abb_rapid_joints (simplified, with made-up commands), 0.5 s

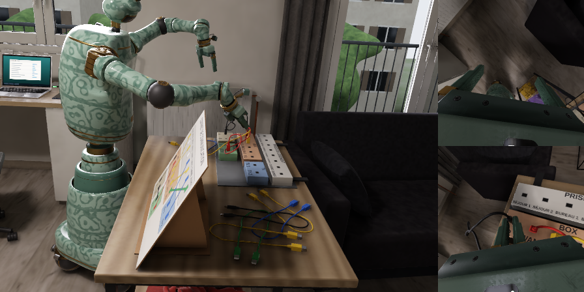R joints 85 40 -83 88 79 -57 38, 666 -159 81, 55 33 -76, 50 -87 -1, 9. L joints 138 59 -116 109 -120 107 -134, 503 344 237, 20 15 -97, 57 -82 -1, 110. Torso joints 268. Base. Camera 477 -1718 582, 5 93 -36, 100 -3 6
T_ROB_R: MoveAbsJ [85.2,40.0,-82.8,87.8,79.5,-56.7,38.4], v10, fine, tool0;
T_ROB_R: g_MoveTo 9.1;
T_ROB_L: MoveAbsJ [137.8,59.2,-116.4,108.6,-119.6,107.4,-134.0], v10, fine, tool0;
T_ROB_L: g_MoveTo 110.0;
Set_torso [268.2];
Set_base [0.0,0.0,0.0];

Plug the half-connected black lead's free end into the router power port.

T_ROB_R: MoveAbsJ [84.3,40.2,-82.8,88.2,77.5,-55.6,38.8], v20, fine, tool0;
T_ROB_R: g_MoveTo 0.2;
Set_base [0.1,0.0,0.0];
